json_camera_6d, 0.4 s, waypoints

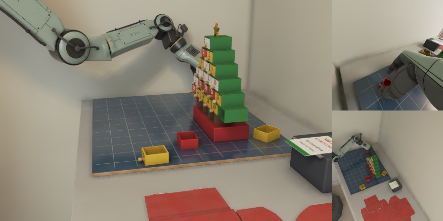R 154 -103 1258, 30 76 57, 74 19 -64, 29, tips 19 23 149, 20 90 150, 8 52 90, -13 48 79. Base. Camera 363, -1 -95 -31
{"arm": {"position": [0.154, -0.103, 1.258], "rotation": [0.599, -0.618, 0.508, 0.742, 0.191, -0.642], "gripper": 0.029, "thumb": [0.019, 0.023, 0.149], "index": [0.020, 0.090, 0.150], "middle": [0.008, 0.052, 0.090], "ring": [-0.013, 0.048, 0.079]}, "base": [0.000, 0.000, 0.000]}

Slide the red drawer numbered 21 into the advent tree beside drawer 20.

{"arm": {"position": [0.153, -0.071, 1.271], "rotation": [0.604, -0.615, 0.507, 0.742, 0.200, -0.640], "gripper": 0.030, "thumb": [0.019, 0.022, 0.149], "index": [0.019, 0.090, 0.150], "middle": [0.007, 0.052, 0.089], "ring": [-0.014, 0.049, 0.079]}, "base": [0.000, 0.000, 0.000]}
